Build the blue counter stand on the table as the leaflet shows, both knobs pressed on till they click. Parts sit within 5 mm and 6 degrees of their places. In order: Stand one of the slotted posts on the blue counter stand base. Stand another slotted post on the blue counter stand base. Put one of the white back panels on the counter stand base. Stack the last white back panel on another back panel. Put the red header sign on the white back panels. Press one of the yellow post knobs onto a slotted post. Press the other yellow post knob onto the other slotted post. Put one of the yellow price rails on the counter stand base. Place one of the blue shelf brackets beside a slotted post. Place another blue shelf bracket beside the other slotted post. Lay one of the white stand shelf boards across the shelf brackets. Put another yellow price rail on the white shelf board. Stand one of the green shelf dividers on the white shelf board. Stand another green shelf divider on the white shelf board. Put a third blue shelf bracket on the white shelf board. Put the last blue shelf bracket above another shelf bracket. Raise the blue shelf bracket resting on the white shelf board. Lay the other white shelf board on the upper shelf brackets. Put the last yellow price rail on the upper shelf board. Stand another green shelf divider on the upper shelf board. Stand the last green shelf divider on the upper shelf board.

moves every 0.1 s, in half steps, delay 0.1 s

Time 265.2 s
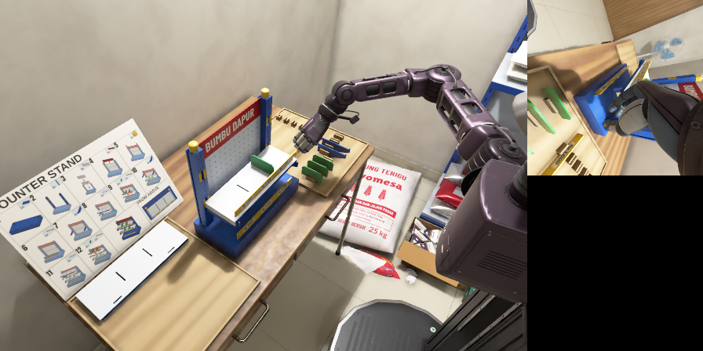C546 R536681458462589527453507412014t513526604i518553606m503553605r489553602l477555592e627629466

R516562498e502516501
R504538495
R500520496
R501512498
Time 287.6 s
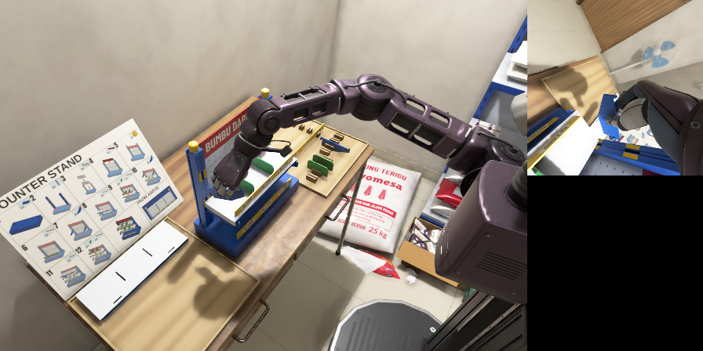C546 R483654388471594518454503411000t511534605i517545605m503545605r490541602l476542592e565613426

R503498499503506512500
R503498497504506511500
R503500497506506511500
R503500497506504511500
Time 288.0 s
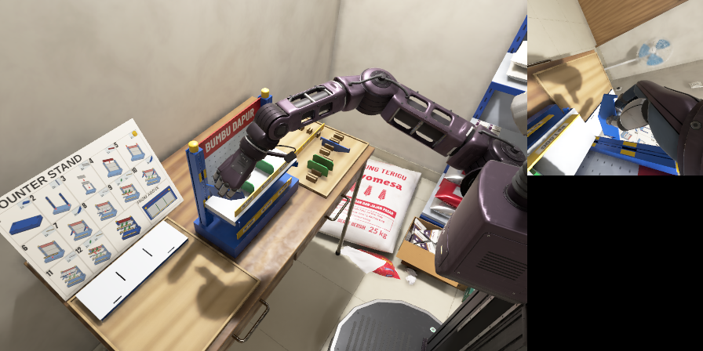C546 R483654388464591522450501413000t511534605i517545605m503545605r490541602l476542592e567611429

R503498497505504513500
R503500497503504512500
R503500497503506512500
R503500497506506511500
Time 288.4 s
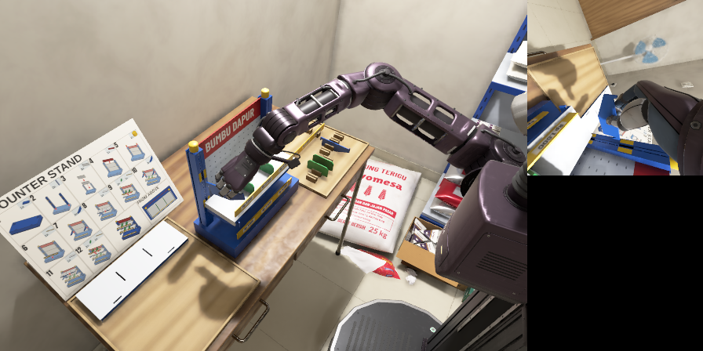C546 R483654388457586526447499415000t511534605i517545605m503545605r490541602l476542592e569609430

R503498497506504511500
R503498497506504511500e508476497
R503500499503506512500
R503500497503504512500t502508497i500496499m500495497
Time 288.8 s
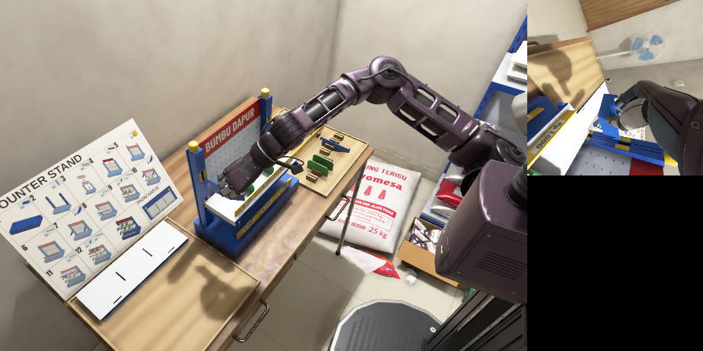C546 R483654389451582531444498417000t511534605i517545605m503545605r490541602l476542592e571605430

R503500497504504511500
R503498497506504511500e503492497
R503500497506506511500
R504500495504504511500
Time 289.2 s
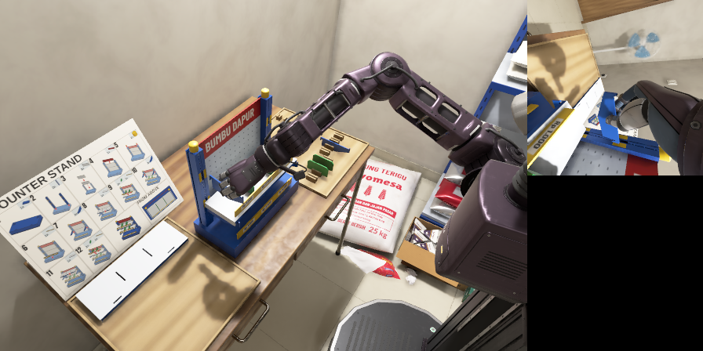C546 R483654389445576534442495419000t513533604i517546605m503544605r490541602l476542592e572602430

R503498497503504508500
R501498498
hold
hold
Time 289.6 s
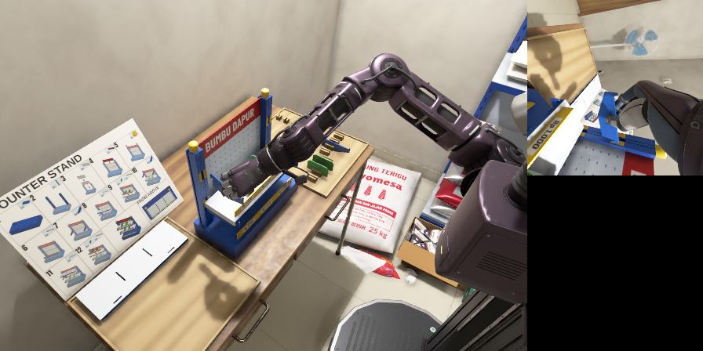C546 R483654389443573537440494420000t513533604i517546605m503544604r490541602l476542592e572604431

hold
R499498497503490497500
R498500499507482494500e501478487
R496498500509478495500t499508497m501497498
R495498502509478495500
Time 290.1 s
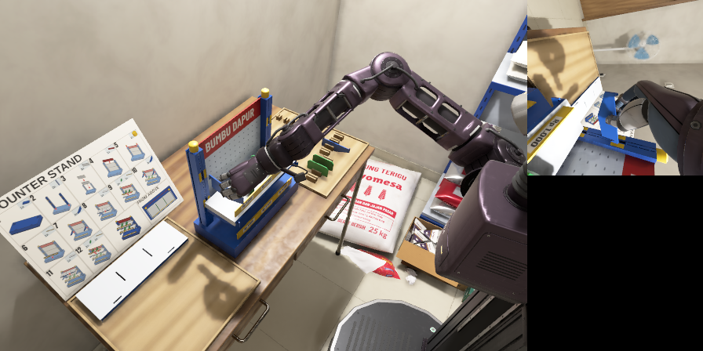C546 R483654389442574535445497416000t513533604i517546605m503544604r490541602l476542592e572602430

R493496501505486498500e497506501
R492498503503494499500
R490500507
R488498508
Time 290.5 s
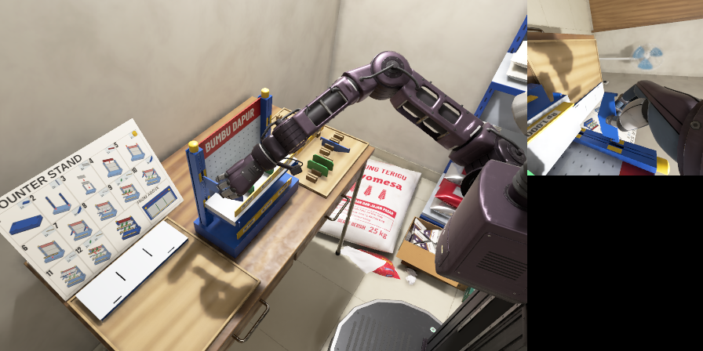C546 R481654389440574532454501411000t512533604i517546605m504545604r490541602l476542592e572602429

R488498508
R487498509
R490500507
R494506504
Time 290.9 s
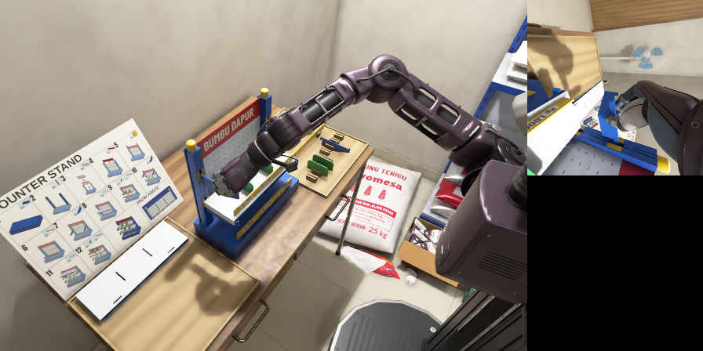C546 R479654391440574532455501411000t513534604i517546606m504544604r490541602l476542592e571604429

R497512501
R497516501
R500518500
R500518500
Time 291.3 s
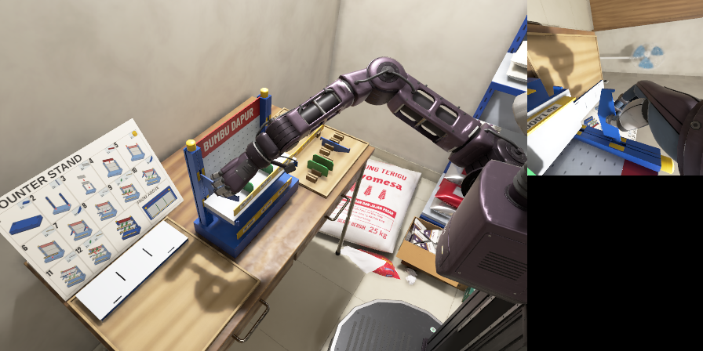C546 R478656392440574532454501411000t513534604i517546606m504544604r490541602l476542592e570605429

hold
hold
hold
R501492498
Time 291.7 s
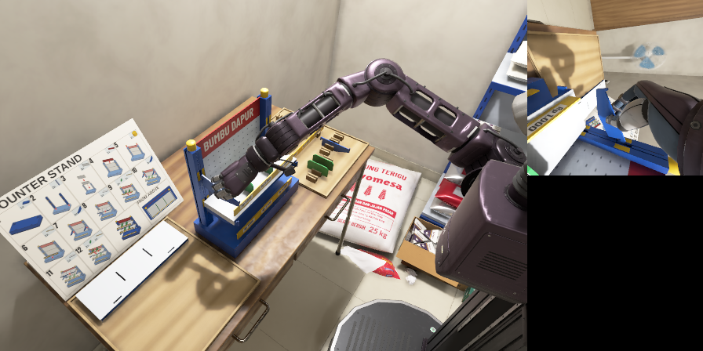C546 R478658392440574532454501411000t513534604i517546606m504544604r490541602l476542592e570606430

R499486497
R496482500497502492500
R492484503492504483500
R490488507489504480500
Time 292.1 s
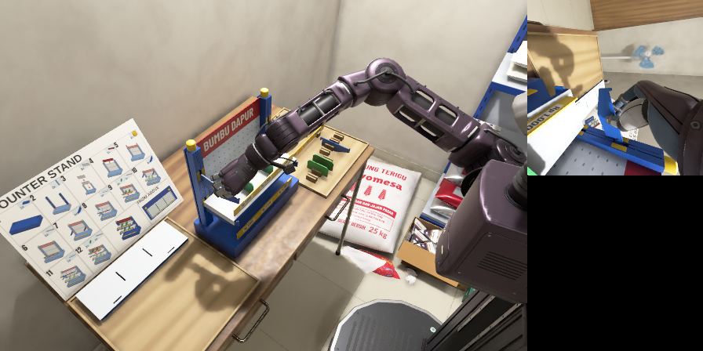C546 R478656392442575532454502411000t513534604i517546606m504545604r490541602l476542592e570606429

R491490505489502480500
R500492500
R510496493498500495500
R517500488
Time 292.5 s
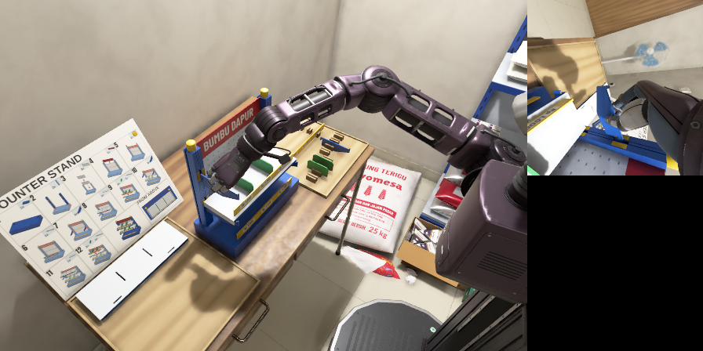C546 R477654392452583527453502412000t513534604i517546606m504545604r490541602l476542592e568610429

R520500485t499507498i500494498
R517498486
R511498490
hold
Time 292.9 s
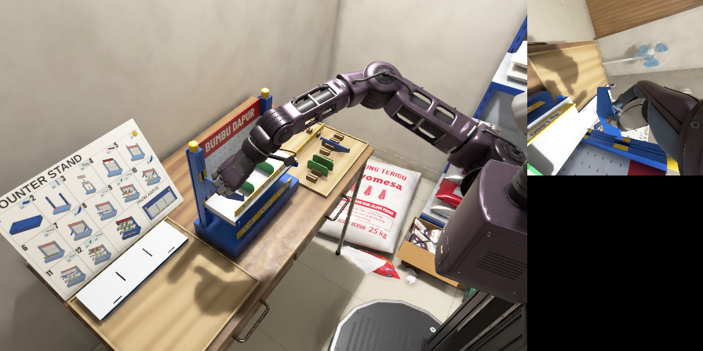C546 R481655391452584527453502412000t513533604i518545605m504545604r490541602l476542592e569607430

hold
R502498496
hold
hold
R495498502499506502500e500488491
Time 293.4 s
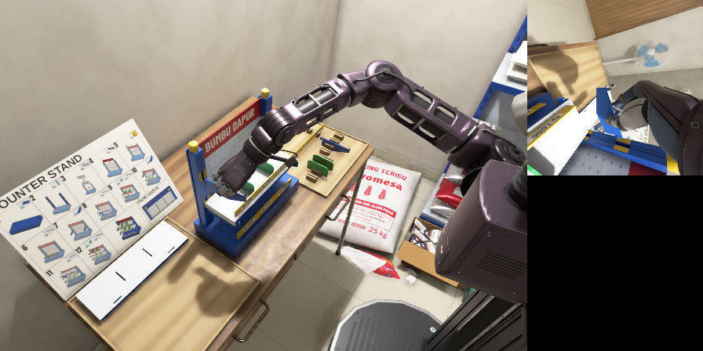C546 R481655390453584527453502412000t513533605i518545605m504545604r490541602l476542592e569607430

R486496507498512505500e499486488
R483494508
R485496509501504503500
R487500509
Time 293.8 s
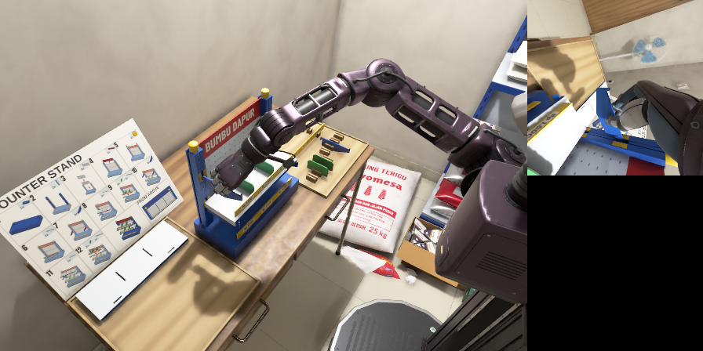C546 R479654391452583529448500414000t513533605i518545605m504545604r490541602l476542592e569605428

R488500508
R490502507
R494504504
R497510501
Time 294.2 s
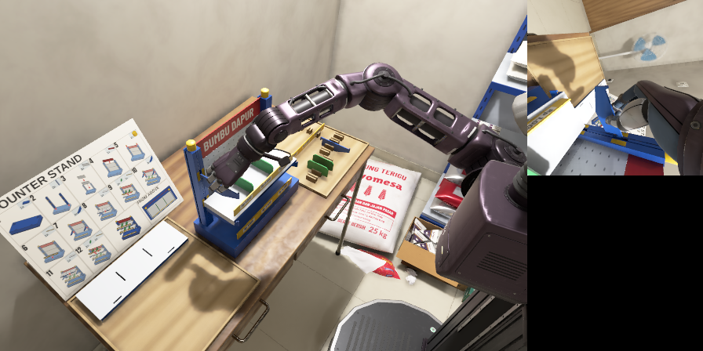C546 R476654393452583529448500415000t513533605i518545605m504545604r490541602l476542592e568608428

R498514499
R498518499
R500518500
hold
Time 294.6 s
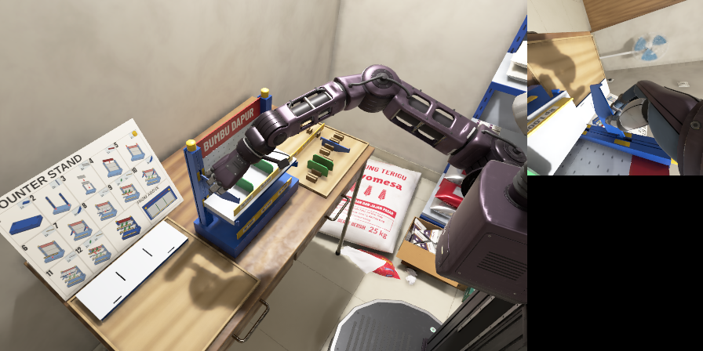C546 R476657393452583530448500415000t513533605i518545605m504544604r490540602l476542592e567609428

Rt498509497i500496498
R501502498
hold
hold
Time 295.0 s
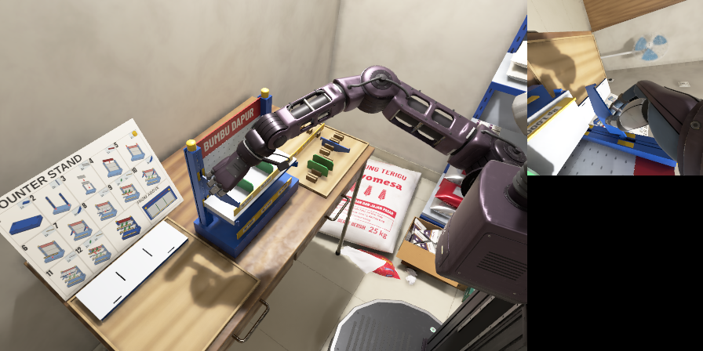C546 R476658393452582530448500415000t513533605i518545605m504544604r490540601l476542592e567609428

hold
R500500500
R497502501
R497504501
R500504500
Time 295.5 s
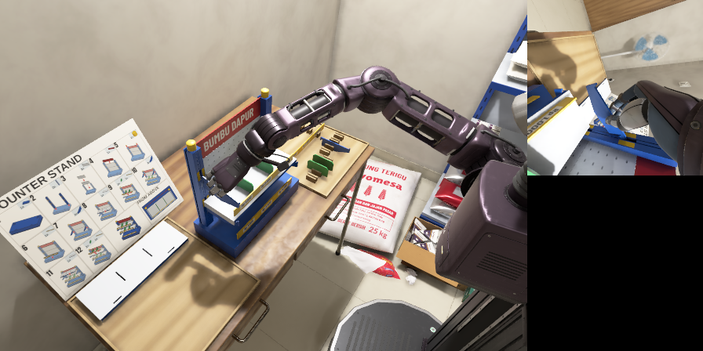C546 R476658393452583530448500415000t513533605i518545605m504544604r490540602l476542592e567610428

R500504500
hold
hold
Rt499505499i500498500m500499500
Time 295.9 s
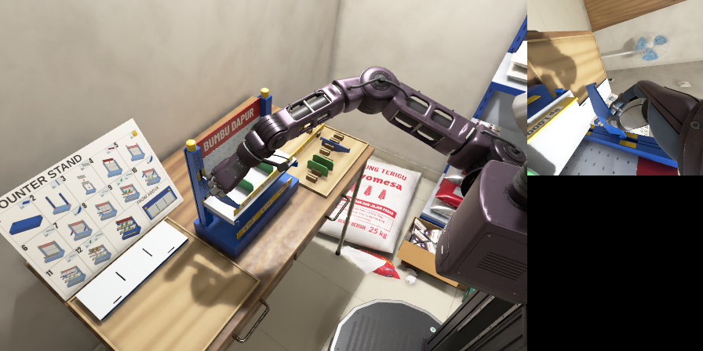C546 R476659393452582530448500415000t513533605i518545605m504544604r490540601l476542592e567610428

R500498500t500499500i500499500m500499500
Rt500498500i500502500m500502500r500502500l500502500
Rt500496500i500504500m500504500r500504500l500505500
R502498496t500494500i500507500m500507500r500507500l500513500
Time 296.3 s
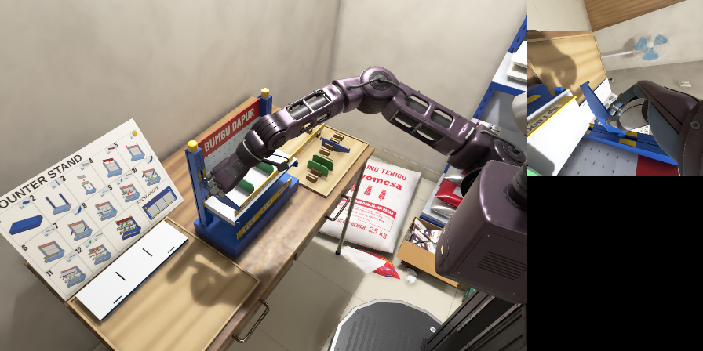C546 R476659394452583530448500415001t513531605i519546605m504544604r490541602l476542592e567610428

Rm500506501r500508500
Ri499503500r500509500l501506500
Rl501503500
R501498498m500501500l500501500
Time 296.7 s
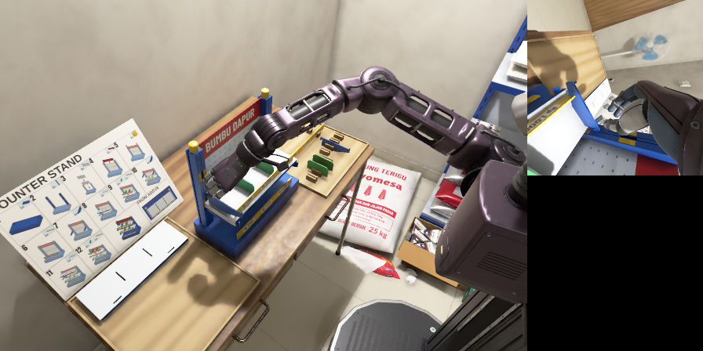C546 R476659394452583530448500415013t513526605i518552605m504551605r490549602l477554592e567610428

R501494498r499501501
R501488498
R502474496
R503462499
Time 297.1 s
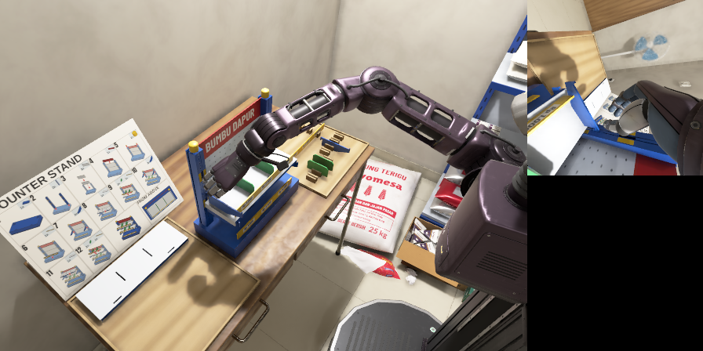C546 R476658394452583530448500415014t513526605i518552605m504552605r490553602l477555592e567610428

R512458508
R527464519499500497500e525476522
R550472540497500497500e544474544
R569480557498500495500e560480562
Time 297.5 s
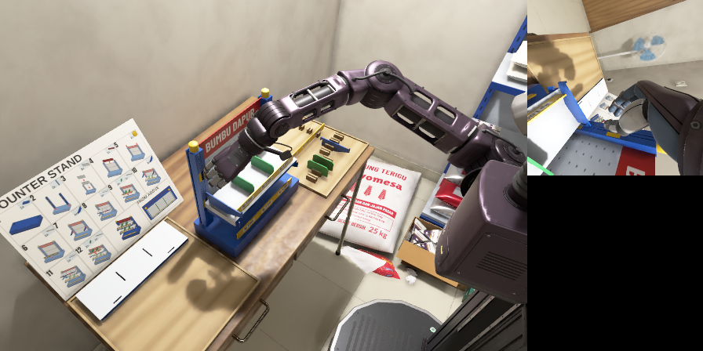C546 R478650395453583529448500415014t513526605i518552605m504552605r489553603l477555592e570606430

R581494569496498494500e570492573
R583506575497498492500
R584518575498498490500
R581524574498498490500
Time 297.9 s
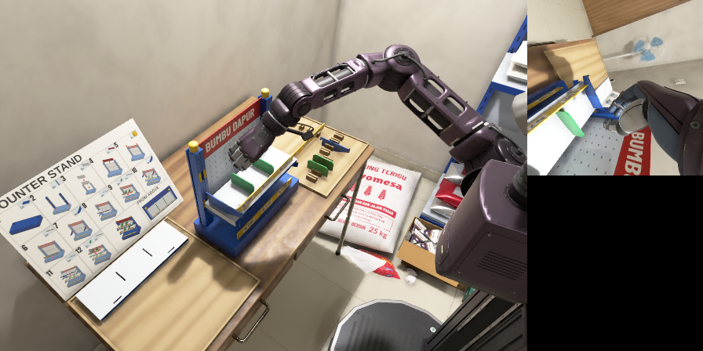C546 R493649409455585527449500414014t513526605i518552605m504552605r489553603l477555592e583604444

R579530573496498489500e576526556
R578534575496498489500e576528550
R579536573496498489500e576534545
R577540572496500489500e574538540
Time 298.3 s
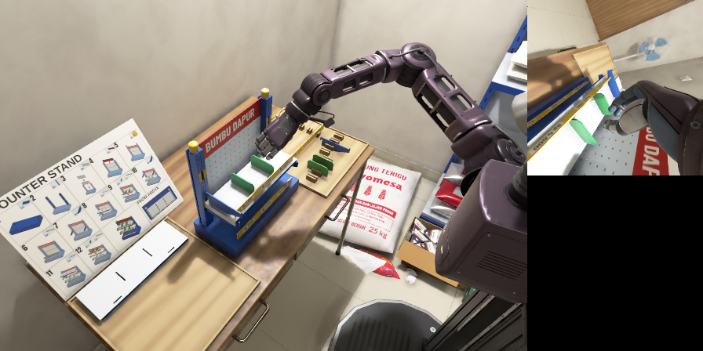C546 R509654425460588525450501414014t513526605i518552605m504552605r489553603l477555592e599609456

R575542573497500492500e573536533
R573542572497498492500
R573544572496498489500
R570544573496498489500
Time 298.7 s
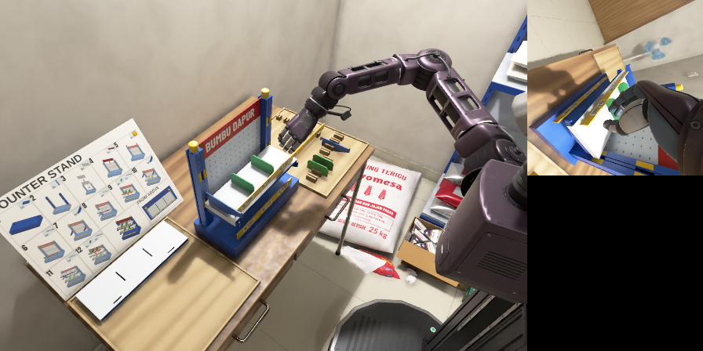C546 R523662438465591522450502413014t513526605i518552605m504552605r489553603l477555592e614616463

R570544573498498490500
R570546573497498492500
R570546573497500492500e550526505
R567546574497500492500e543518502
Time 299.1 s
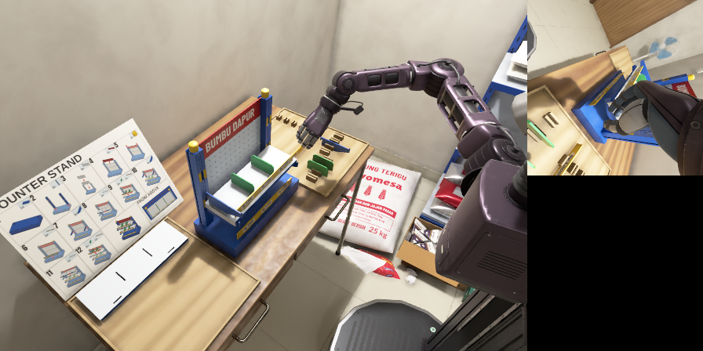C546 R540673455471594519452502412014t513526605i518552605m504552605r489553603l477555592e627624466

R567546574498498490500
R569546575497498492500
R567546574499500493500
R567546576499500493500
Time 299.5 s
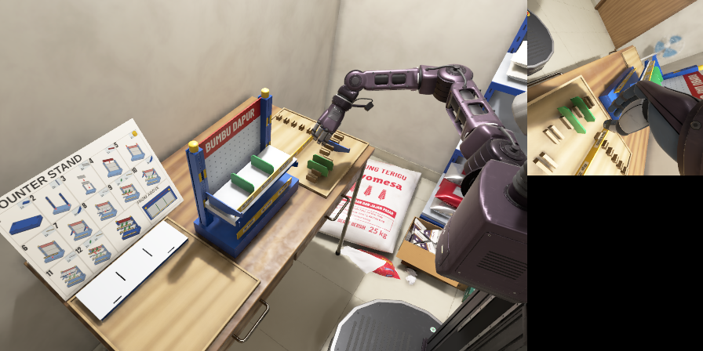C546 R552681469475596516453503412014t513526605i518552605m504552605r489553603l477555592e635628466

R565544575499500493500
R560542571498500495500
R546536554
R530530535
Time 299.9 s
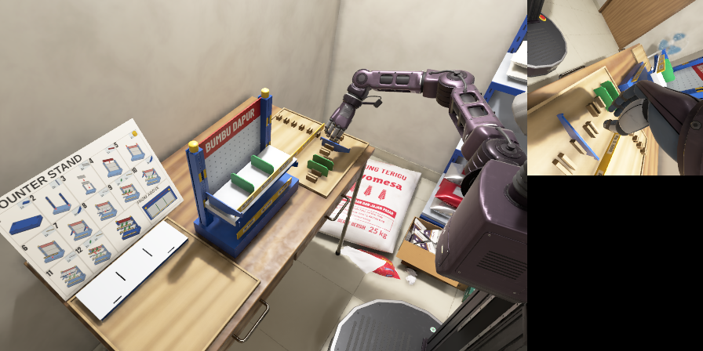C546 R567692486479597514453503412014t513526605i518552605m504552605r489553603l477555592e637632466

R515522516501498498500
R505516504e491498500
R499512497501500498500
R499506497
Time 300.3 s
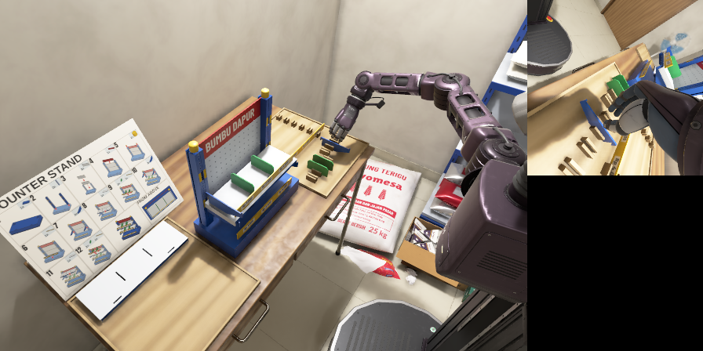C546 R571697491480597513454503411014t513526605i518552605m504552605r489553603l477555592e635634466

hold
R501500498
hold
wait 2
R498516499
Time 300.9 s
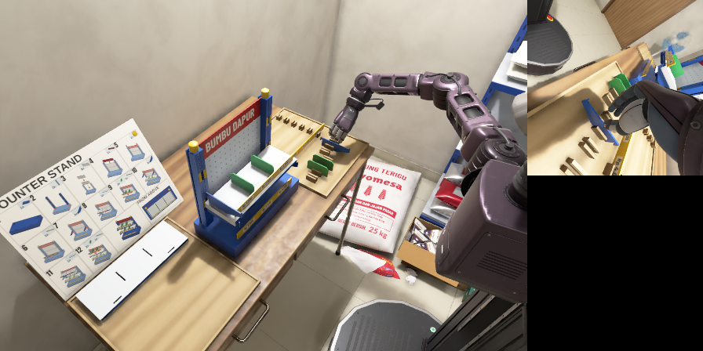C546 R571698491481597514454503411014t513526605i518552605m504552605r489553603l477555592e635634466

R498532499
R498536499503502499500
R498528499
R499522497500500500500
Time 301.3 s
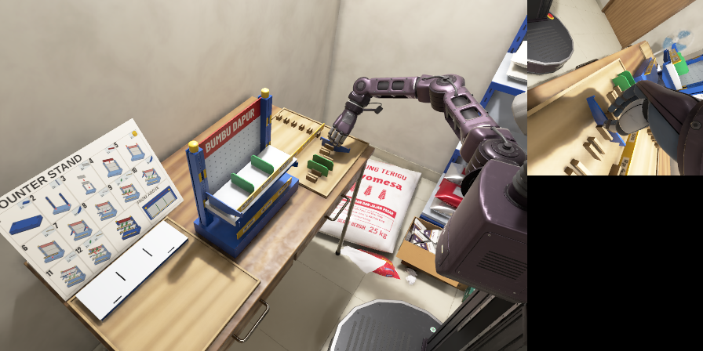C546 R571703492481597514453504412014t513526605i518552605m504552605r489553603l477555592e633636466

R501518498
R501514498
R499508497
hold
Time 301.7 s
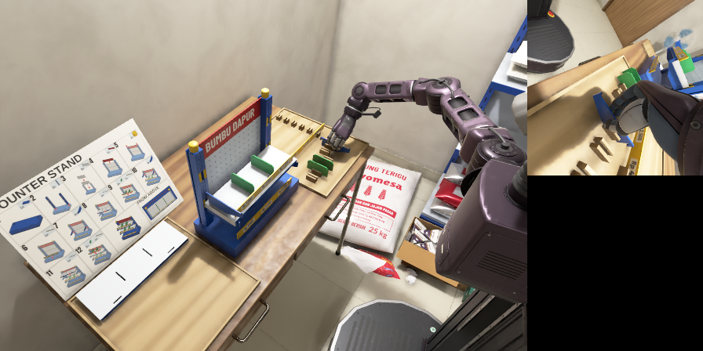C546 R571707492481597514453504412014t513526605i518552605m504552605r489553603l477555592e632638466

hold
hold
Rt500507499i500495500m500496500r500494500l500494500
hold
Ri500494500m500496501r500494499l500494500
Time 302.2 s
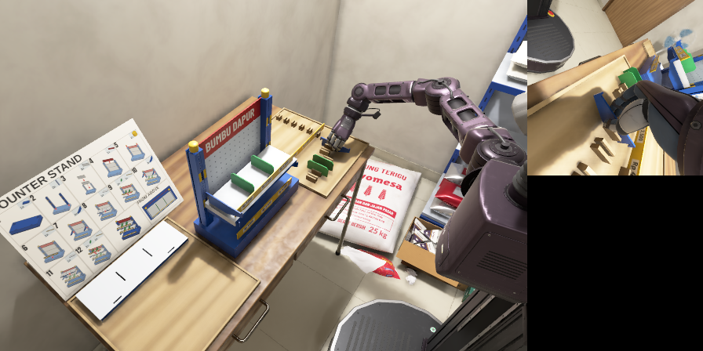C546 R571708492481597514453504412009t513529605i518550606m504551605r489550603l476552592e631638466

Rt500504500i500494500m500496500r500493499l501494500
Rt500499500i500494500m500495500l501495500
Rm500494500
Rt500503499m499500500r500496500l500495500
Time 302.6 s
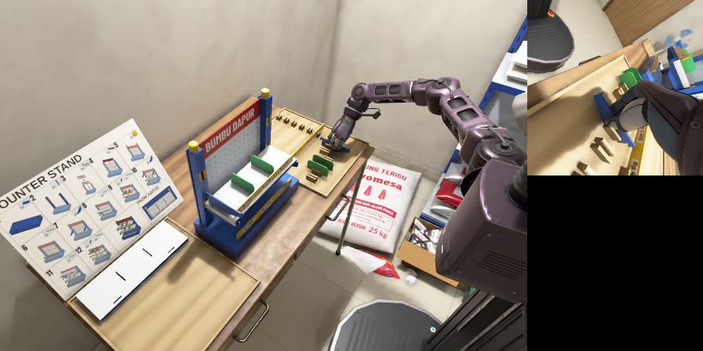C546 R571708492481597514453504412002t513531605i518545606m504545605r489543602l477545592e631638466

Rt500509497i500497498m500501499
hold
Ri500496499m500499500r501499500
Ri499495499m500499500r501498499
